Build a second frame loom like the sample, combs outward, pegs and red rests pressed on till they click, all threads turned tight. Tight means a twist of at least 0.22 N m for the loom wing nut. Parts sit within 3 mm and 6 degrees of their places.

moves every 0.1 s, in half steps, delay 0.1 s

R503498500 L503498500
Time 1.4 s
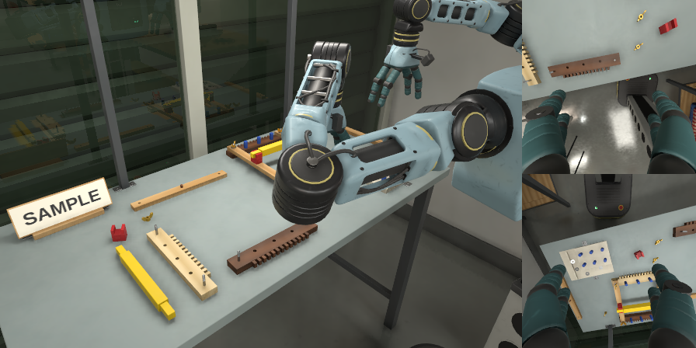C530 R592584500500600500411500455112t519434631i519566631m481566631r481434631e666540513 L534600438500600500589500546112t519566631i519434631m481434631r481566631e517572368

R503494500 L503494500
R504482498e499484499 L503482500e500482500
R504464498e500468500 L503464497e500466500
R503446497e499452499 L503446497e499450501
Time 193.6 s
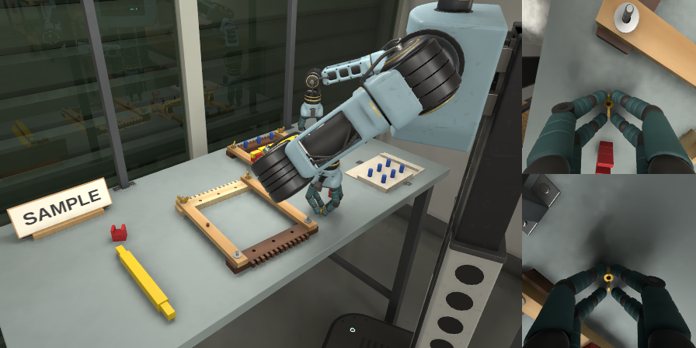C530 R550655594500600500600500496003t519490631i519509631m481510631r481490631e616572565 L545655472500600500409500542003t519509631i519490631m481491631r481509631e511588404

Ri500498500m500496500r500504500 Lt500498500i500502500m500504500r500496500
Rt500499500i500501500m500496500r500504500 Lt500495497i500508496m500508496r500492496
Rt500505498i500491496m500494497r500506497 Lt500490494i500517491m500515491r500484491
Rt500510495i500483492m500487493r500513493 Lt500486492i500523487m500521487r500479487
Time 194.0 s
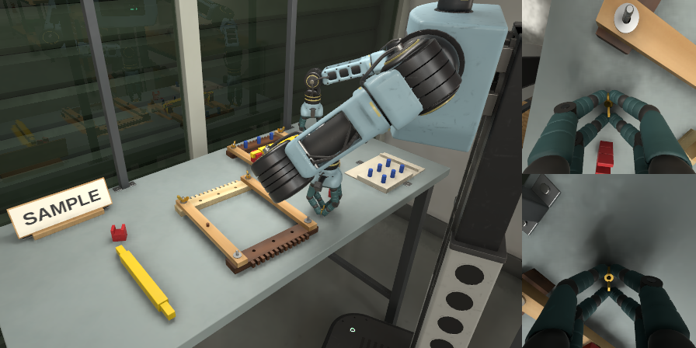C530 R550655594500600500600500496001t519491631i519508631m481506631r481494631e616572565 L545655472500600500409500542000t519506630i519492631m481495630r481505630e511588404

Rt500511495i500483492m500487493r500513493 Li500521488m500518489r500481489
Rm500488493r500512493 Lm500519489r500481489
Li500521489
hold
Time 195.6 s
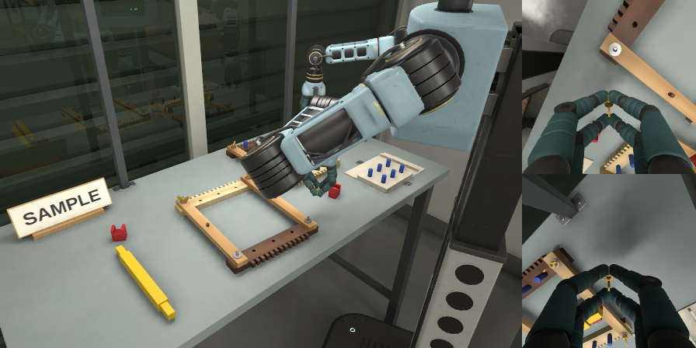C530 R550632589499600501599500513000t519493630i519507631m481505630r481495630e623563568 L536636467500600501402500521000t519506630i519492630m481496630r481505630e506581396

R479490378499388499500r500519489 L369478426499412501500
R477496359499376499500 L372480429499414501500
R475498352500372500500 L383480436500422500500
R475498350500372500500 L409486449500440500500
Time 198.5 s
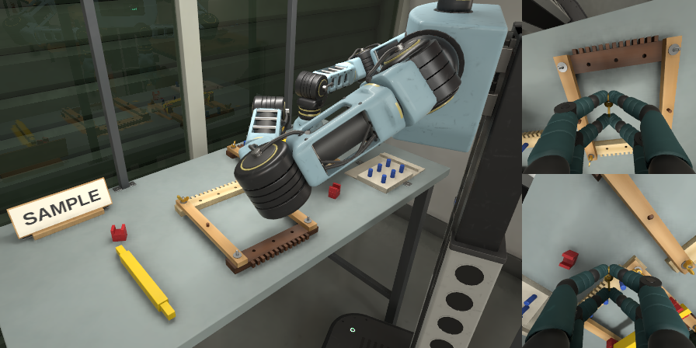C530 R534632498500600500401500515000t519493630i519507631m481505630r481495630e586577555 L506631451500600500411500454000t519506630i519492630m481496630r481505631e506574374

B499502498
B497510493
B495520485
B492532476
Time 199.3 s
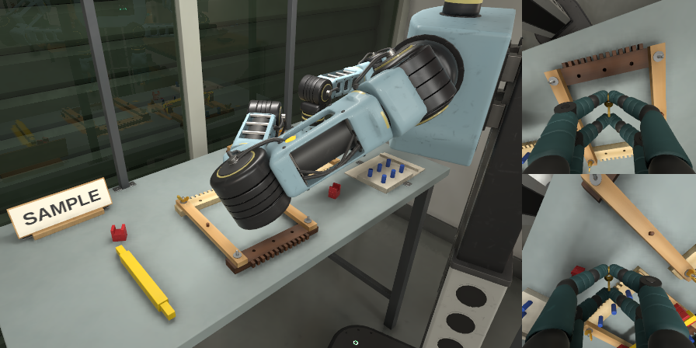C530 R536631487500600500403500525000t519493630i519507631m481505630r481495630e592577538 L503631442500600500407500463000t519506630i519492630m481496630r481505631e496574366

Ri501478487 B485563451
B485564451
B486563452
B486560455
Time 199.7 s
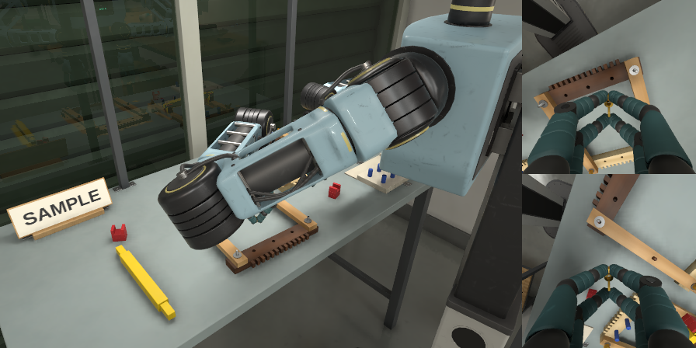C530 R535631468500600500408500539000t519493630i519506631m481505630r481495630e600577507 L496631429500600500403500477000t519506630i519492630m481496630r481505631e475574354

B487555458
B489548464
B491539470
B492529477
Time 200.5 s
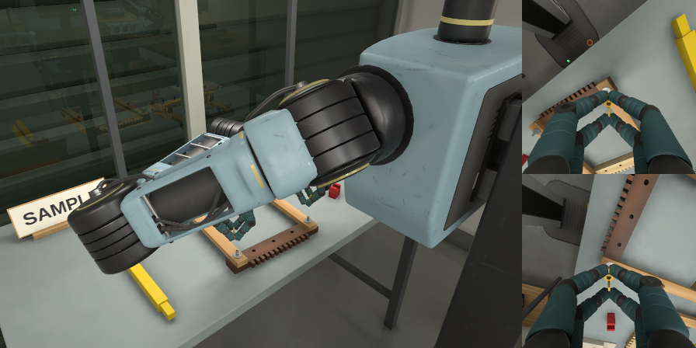C530 R532631450500600500415500553000t519493630i519506631m481505630r481495630e602577482 L487631417500600500400500493000t519506630i519492630m481496630r481505631e457574347

Ri501478487
Ri501478487
Ri501478487
Ri501478487 Li501522488r500480488
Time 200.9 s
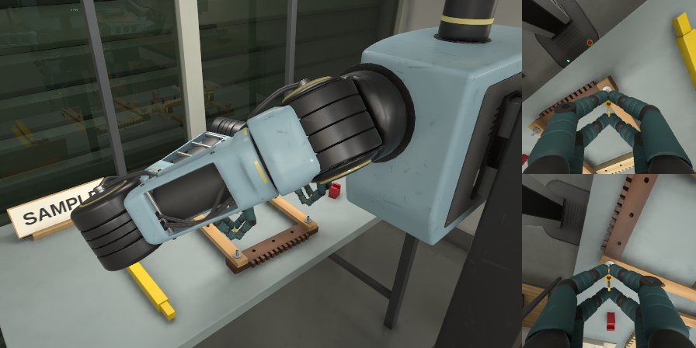C530 R532632450500600500415500553000t519493630i519506631m481505630r481495630e602577482 L487631418500600500400500492000t519506630i519492630m481496630r481505631e457574347

Ri501478487
Ri501478487
Ri501478487
Ri501478487
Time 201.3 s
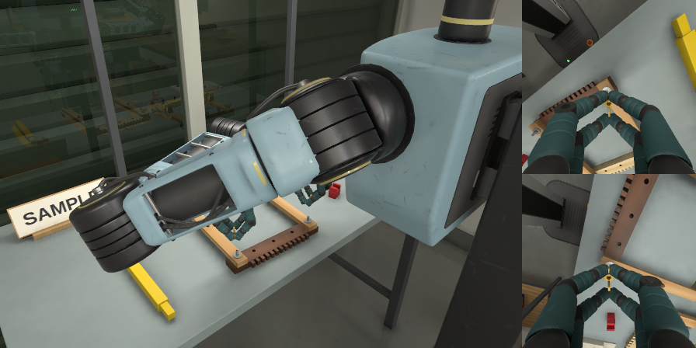C530 R532632450500600500415500553000t519493630i519506631m481505630r481495630e602577482 L487631417500600500400500492000t519506630i519492630m481496630r481505631e457574347

R501498499i501478487
Ri501478487
R504508501500502500500i502478487 L503508503500506500500
R506526505500506500500i502478487 L506526505500514500500
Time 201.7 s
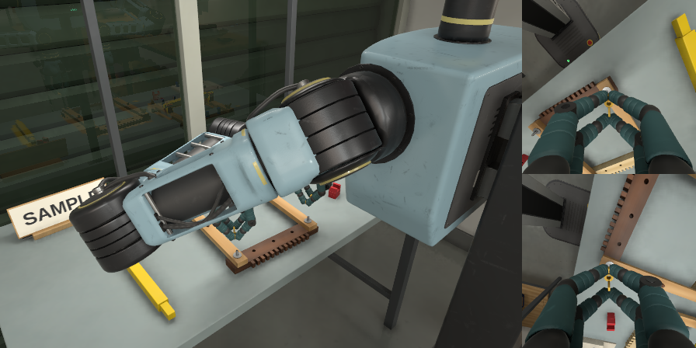C530 R532631450500600500415500553000t519493630i519506631m481505630r481495630e602577482 L487631417500600500400500493000t519506630i519492630m481496630r481505631e457574347

R507544510500510500500i502478487 L507544510501522501500
R506556511500510500500i502478487 L509556511503526500500
R507550510500510500500i502478487 L507550510503524500500
Ri502478487 L506530505
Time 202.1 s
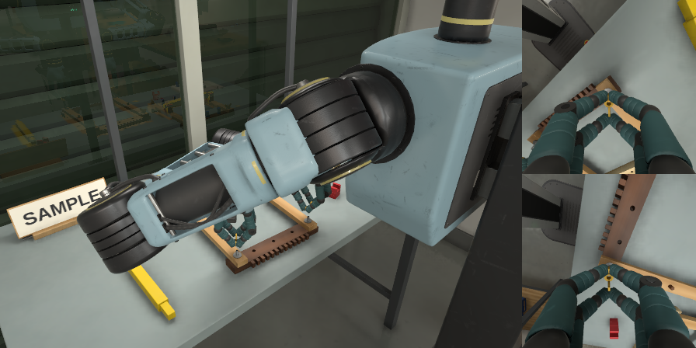C530 R533639452500600500418500557000t519493630i519506631m481505630r481495630e603579481 L488639419500600500400500505000t519506630i519492630m481496630r481505631e458576348

R504512501i502478487
Ri502478487
Ri502478487
Ri502478487
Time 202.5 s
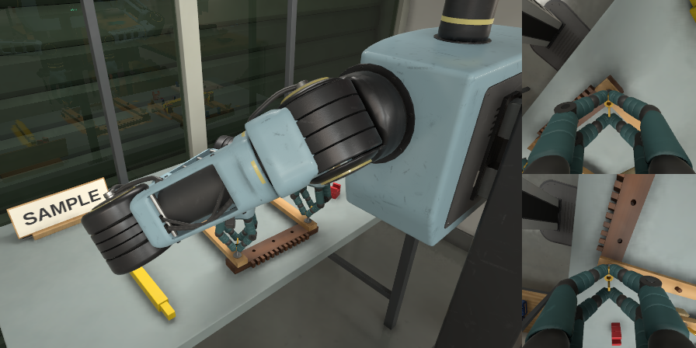C530 R533642452500600500419500559000t519493630i519506631m481505630r481495630e604580480 L488642420500600501400500509000t519506630i519492630m481496629r481505630e459577349

Ri502478487
R501502499i502478487 L500500497504500501500
R501504499i502478487 L500502497507500501500
R501506499i502478487 L500504497
R501508499i502478487 L500508497
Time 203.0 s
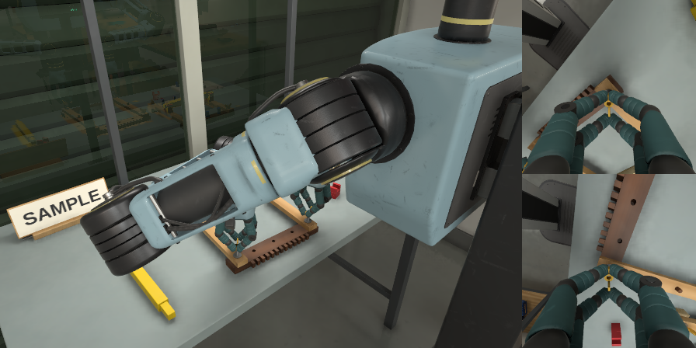C530 R533642452500600500419500559000t519493630i519506631m481505630r481495630e604580480 L488642420500600503400500509000t519506630i519492630m481496630r481505630e459577348

R500508500i502478487 L501510499
R500510500i502478487 L501510499
Ri502478487
Ri502478487
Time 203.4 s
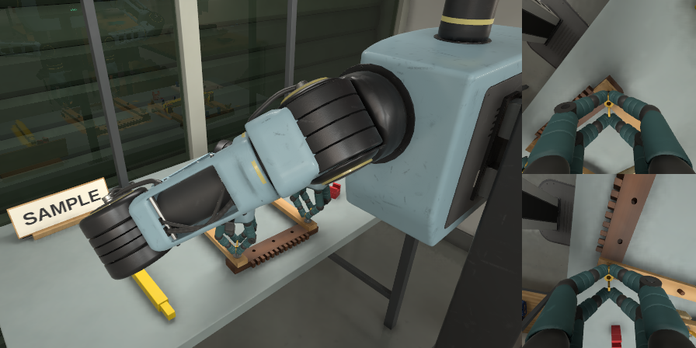C530 R533644452500600500419500559000t519493630i519506631m481505630r481495630e604581480 L488643420500600504400500509000t519506630i519492630m481496630r481505630e459577347

Ri502478487
Ri502478487
Ri502478487
Rt499511495i502481490m500485492r500515492 Lt500489495i500522487
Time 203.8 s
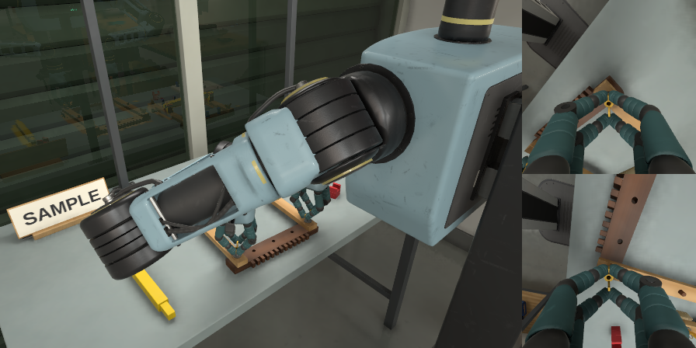C530 R533644452500600500419500559000t519493630i519506631m481504629r481496629e604581480 L488644420500600504400499509000t519506630i519492630m481496630r481505630e459577347

R501500499t499509496i502484492m500488494r500512494 L501500499
R504504498i502484492 L501504499497498500500
R504508498503498500500i502484492m500488494 L501508501494498500500
R503510500i502484492 L501510501
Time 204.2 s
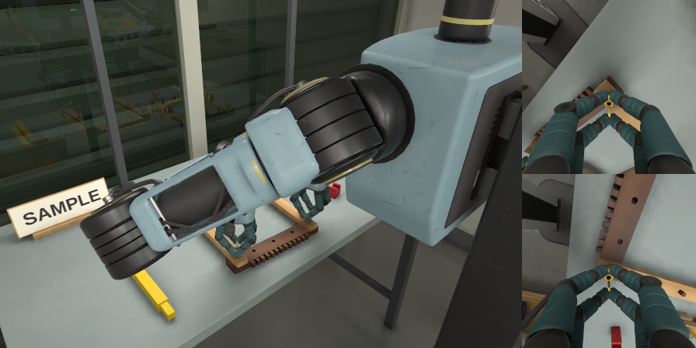C530 R533644452500600500419500559000t518493631i519507631m481505630r481495630e604581480 L488644420500600504400499509000t519506630i519493630m481496630r481505630e459577347

R503508497500526500500i502484492 L503508500494526500500
R504504496500574500500i502484492 L506504500497574500500
R505502494500618500500i502484492 L507502498499618501500
R505500494501642501500i502484492e514536472 L507500495500642500500
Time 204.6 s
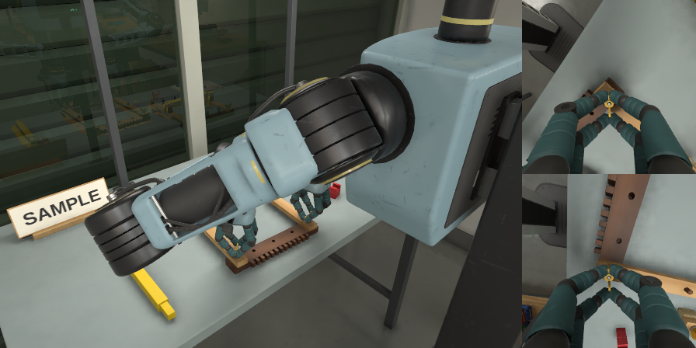C530 R533646452500600500428500569000t518493631i519507631m481505630r481495630e604582479 L488646420500600500403500523000t519506630i519493630m481496630r481506631e460578350

R505500494500648503500t500511495i502482490m500484492r500515492e516540468 L507500495500650500500
R504500493500650503500t500513494i502480488m500482490r500517490e514542464 L505500494500652500500
R502500491499652501500t500514493i502478487m500480489r500519489 L505500491500652500500
R501500490500652500500i502478487 L504500493501650501500
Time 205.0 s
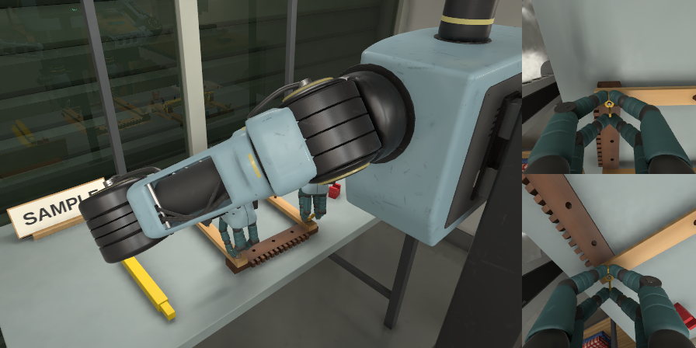C530 R534646451500600501515499599000t518493631i519506631m481506630r481495630e607590473 L489646419500600500463500593000t519506630i519493630m481496630r481506631e457573351

R500500492500652500500i502478488 L502500491501650501500
R498500493500650500500i502478488e499528469 L500500492501650501500e488472510
R497500494501650501500i502478487e496514483 L500500492499652501500
R496500496501650501500i502478487e491502498 L497500492499652501500
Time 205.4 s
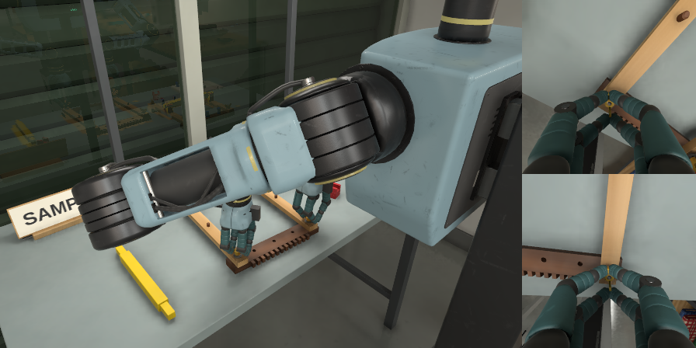C530 R533646450500600500580500560000t518493631i519506631m481506630r481495630e608594468 L489646418500600501539499592000t519506630i519493630m481496630r481506631e456570352

R494500497500652500500i501479487e491502498 L495500493499652501500
R493500499499652501500i501478487e491502498 L494500495500650500500
R494500500499652501500i501479487e493500499 L494500497500650500500
R493500502501652501500i501479488e493498502 L493500499500650500500
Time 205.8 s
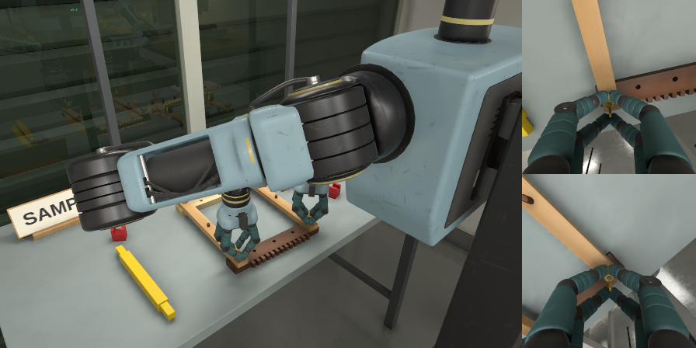C530 R532646450500600500597500475000t518493631i519506631m481506630r481495630e607595467 L488646417500600500596500528000t519506630i519493630m481496630r481506631e454565354

R494500503500652500500i501479488e492496503 L494500500501652501500
R496500504500650500500i501479488e496500499 L494500500501652501500
R499500504499624501500t500507497i501489495m500490495r500510495e497500500 L496500502500626500500t500494497i500511494m500510495r500489494
R500500503500578500500t499500500i500500499m500501500r500501500 L499500501500578500500t500501500i500501500m500501500r500501500
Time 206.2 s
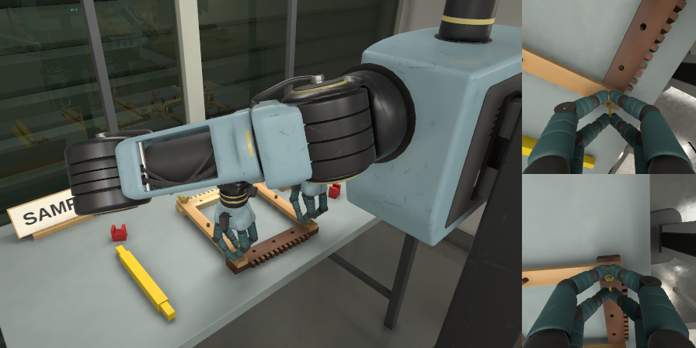C530 R531646450500600501542500409000t518493631i519506631m481506630r481495630e606595467 L487646417500600500582500443000t519506630i519493630m481496630r481506631e453561356

Rt500498500i500502500m500502500r500498500 L500500500t500502500i500498500m500498500r500502500
Rt500496500i500504500m500504500r500496500 Lt500504500i500496500m500496500r500503500
Rt501494500i500508500m500506500r500493500 Lt500507500i500493500m500492500r500506500
Rt501494500m500508500r500493500 Lt500507500i500493500m500492500r500507499
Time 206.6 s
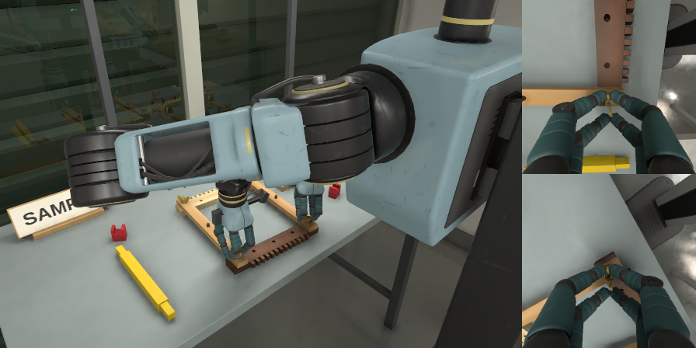C530 R531646451501600500509500400004t518489631i519509631m481509630r481492630e605595467 L487646418500600500558500419004t519509630i519489630m481493630r481510631e453560357

Rt500497500m500505500 Li500497501m500493501r500505500
Rt500499500r500496500
hold
hold
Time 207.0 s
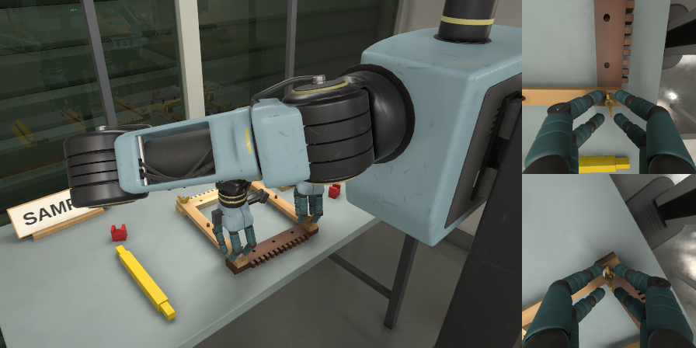C530 R531646451501600500509500400014t518485631i519515631m481515631r481486630e605595467 L487646418500600500558500419015t519515631i519484631m481486631r481515631e453560356

R490486491501456501500r500499500 L497484486500456500500
R481474482500412503500 L493472475500414500500
R483472477500378503500 L497472473500380500500
R499480477500368500500 L508482480500370500500
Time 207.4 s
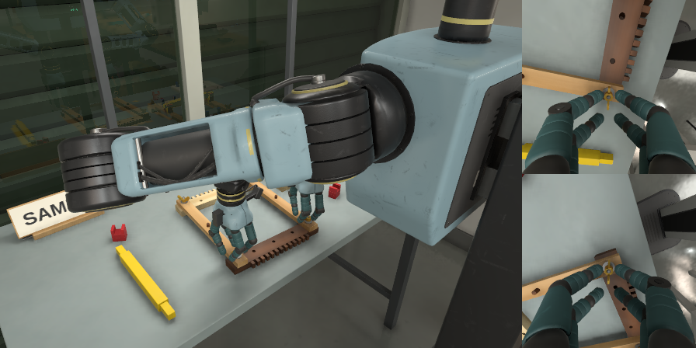C530 R529644449499600501538501407015t518485631i519515631m481515631r481485630e604594469 L486643415500600500579500439015t519516631i519485631m481485631r481515631e452559354

R513490482501366499500 L518492489499366499500
R521496486501366499500 L524496498500364500500
R524498492500366500500 L526498502500366500500
R524500495500366500500 L524498506500366500500e507520510
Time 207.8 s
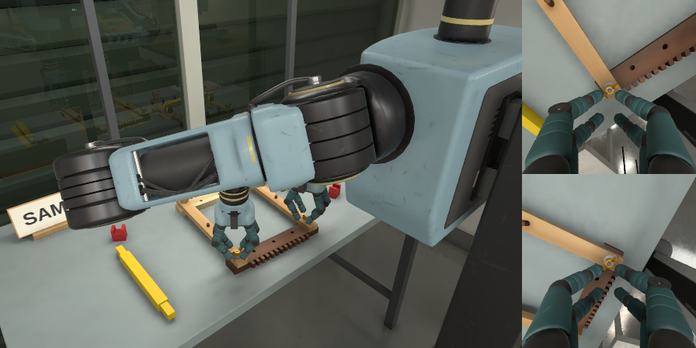C530 R531642446500600501592501462015t518485631i519515631m481515631r481485630e601588474 L488642414500600500599500513015t519516631i519485631m481485631r481515631e453562350

R525500499500366500500 L520500510500366500500
R524500503501366499500 L518500513500366500500
R522500506501366499500 L518500516500366500500
R520498510501366499500 L514498518500366500500
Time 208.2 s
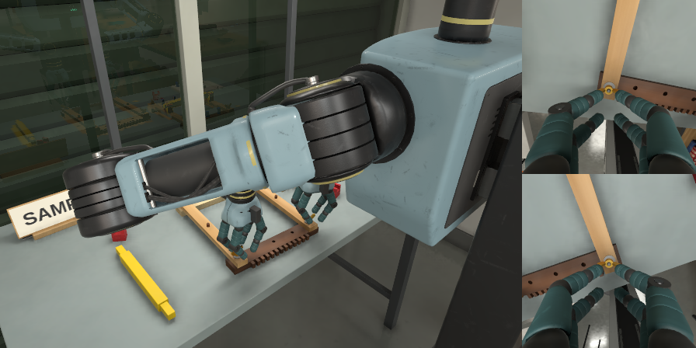C530 R534642446499600501592500539015t518485631i519515631m481515631r481485630e603582479 L491642416500600500561500580015t519516631i519485631m481485631r481515631e454566352

R518498513500366500500 L508498521500366500500
R515502519500366500500 L502502521500366500500
R509514519500366500500 L498514520500366500500
R505526518501380499500 L495526517500380500500e513526509
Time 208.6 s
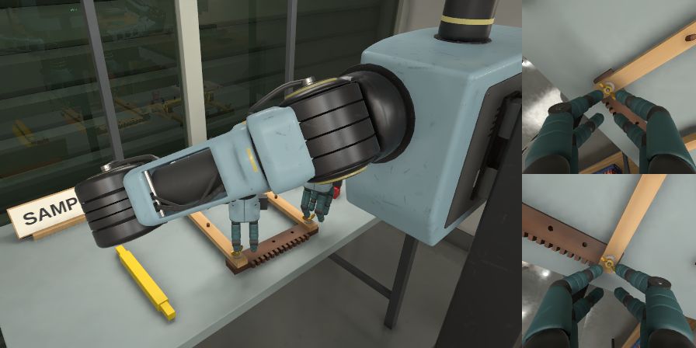C530 R537643450499600500528500596015t518485631i519515631m481515631r481485630e604574484 L492642420500600500476500597015t519516631i519485631m481485631r481515631e457572354

R502526507500452500500 L497526506500452500500
R498516493500538500500 L504518493500538500500
R498506482500602500500 L506506481500602500500
R496500478500628500500 L506500476501628501500
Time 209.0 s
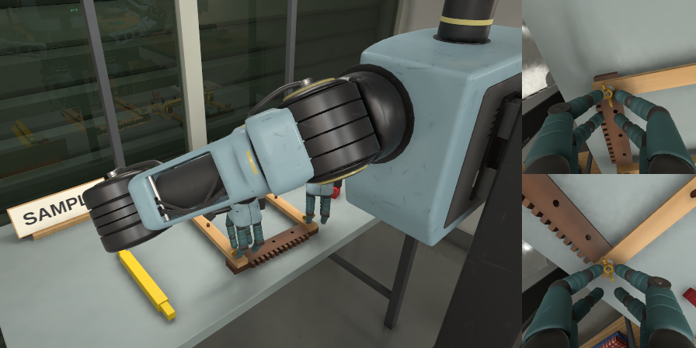C530 R537646450499600500518500598015t518485631i519515631m481515631r481485630e604574484 L492646420500600500467500594015t519516631i519485631m481485631r481515631e458573354

R492500479500634500500 L502498474501634501500
R486500482499634501500 L496500478500634500500
R482500487499634501500 L492500479500634500500
R480500490499634501500i500499500 L488500481500634500500t499500501
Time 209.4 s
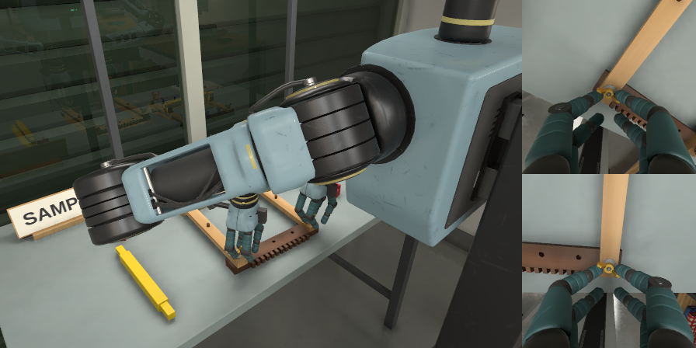C530 R535646447500600500582500557015t518485631i519516631m481515631r481485630e604580480 L492646416500600500543500590015t519516631i519484632m481485631r481515631e456570353

R478500494500636500500 L484500485500634500500i500500499e487468496
R479500497500636500500 L482500487500634500500t499499501
R479500502500634500500i500498500 L480500492500634500500
R480500507500634500500m500500501r500500501 L480500495500634500500i500501500
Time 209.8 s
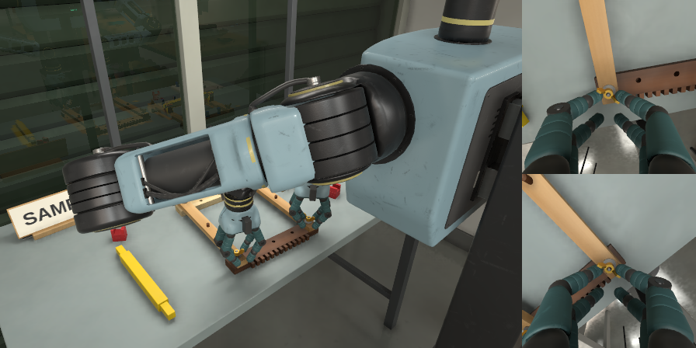C530 R532646446500600500598500481016t518484631i519517631m481515631r481485630e602586476 L489646414500600500594500533016t518516632i519484631m481485631r481515631e454565352

R484500512499634501500 L479500500500634500500t500499499i500501500
R485500516499634501500i500497500 L479498505500634500500
R491500519500634500500 L482498511500634500500
R494500519500620500500e504530466 L486498512500620500500i500502500
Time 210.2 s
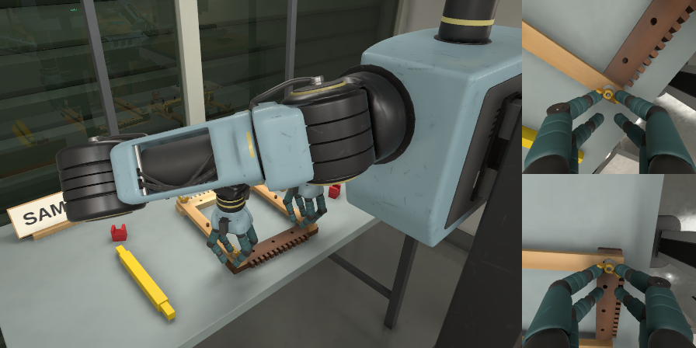C530 R528646449500600500547500412015t518484631i519516632m481515631r481484631e602593469 L485646414500600500586500448016t519515631i519484631m481485631r481515631e452560352

R500494506500542500500t501501500 L496492504500542500500
R505490491501452501500 L508488494500452500500e500496497
R512484481501384501500i500498499 L518482489499384501500i500502499
R516482479503356500500t500501500 L525482488499358501500
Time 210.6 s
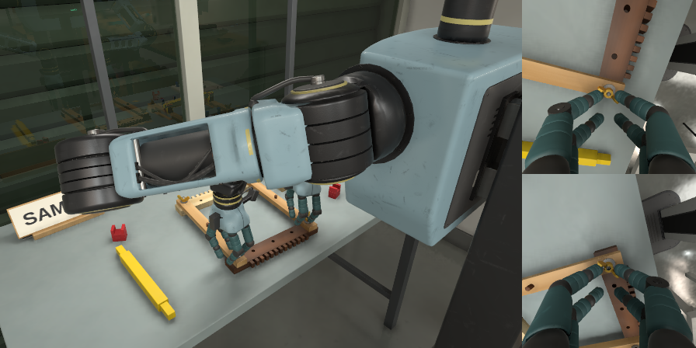C530 R528645448500600500551500414013t519485631i519514631m481515631r481484631e602593469 L485644414500600500587500451014t518515631i519485631m481485631r481515631e452559352

R519482482501350499500i500501500 L528484493500350500500i500500499
R523484486501350499500t499500500 L528486499500350500500i500499500
R527488492500350500500 L526490505500348500500
R527494497500350500500i500501500 L523494510500350500500
